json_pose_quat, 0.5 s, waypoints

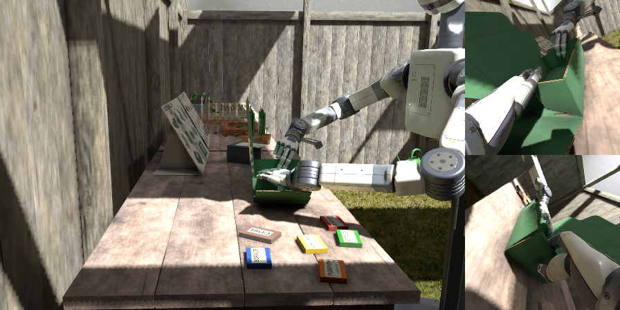R 549 -143 47, 46 35 -82, 9 90 43, 5, tips 14 41 121, 23 59 124, 6 62 124, -10 43 56, -22 42 51. L 583 90 15, 10 -48 -87, -38 79 -48, 29, tips 55 -104 74, 27 -143 97, 4 -154 102, -17 -145 97, -40 -122 86. Base. Camera 788 1378 428, -4 -98 -21, -100 4 0
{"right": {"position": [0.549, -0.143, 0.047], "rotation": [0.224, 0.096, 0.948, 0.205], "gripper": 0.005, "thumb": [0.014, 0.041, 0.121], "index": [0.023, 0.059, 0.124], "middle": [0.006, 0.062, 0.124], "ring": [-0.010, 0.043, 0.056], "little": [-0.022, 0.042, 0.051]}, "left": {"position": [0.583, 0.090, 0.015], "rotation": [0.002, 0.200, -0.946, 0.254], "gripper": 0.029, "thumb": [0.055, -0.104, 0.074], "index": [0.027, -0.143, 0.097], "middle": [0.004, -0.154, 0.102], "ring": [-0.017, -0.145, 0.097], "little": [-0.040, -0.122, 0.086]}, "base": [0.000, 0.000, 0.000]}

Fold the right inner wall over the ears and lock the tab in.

{"right": {"position": [0.550, -0.140, 0.045], "rotation": [0.220, 0.079, 0.961, 0.148], "gripper": 0.000, "thumb": [0.021, 0.058, 0.114], "index": [0.022, 0.050, 0.121], "middle": [0.005, 0.049, 0.117], "ring": [-0.010, 0.043, 0.055], "little": [-0.021, 0.040, 0.052]}, "left": {"position": [0.581, 0.091, 0.005], "rotation": [0.011, 0.202, -0.947, 0.250], "gripper": 0.030, "thumb": [0.055, -0.103, 0.075], "middle": [0.004, -0.153, 0.103], "ring": [-0.017, -0.144, 0.098], "little": [-0.040, -0.118, 0.090]}}
